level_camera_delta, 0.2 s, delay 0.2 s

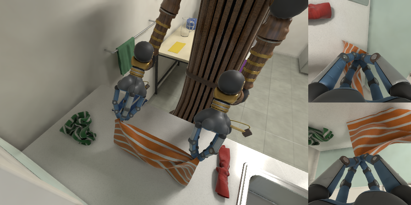R -134 542 408, -33 74 -58, 23 -54 -81, 2, tips 0 -8 178, 14 -1 180, 0 14 180, -14 -2 181. L 166 554 236, -33 74 -58, 35 -47 -81, 1, tips 0 10 179, 10 1 178, 0 -11 179, -13 -4 178. Camera 1701, 0 75 67, 100 0 0

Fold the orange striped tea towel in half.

R499500501500500500498t500503498i490501495m500491495r512502494 L500500501500500500499t500484490i478499486m500522486r521504487
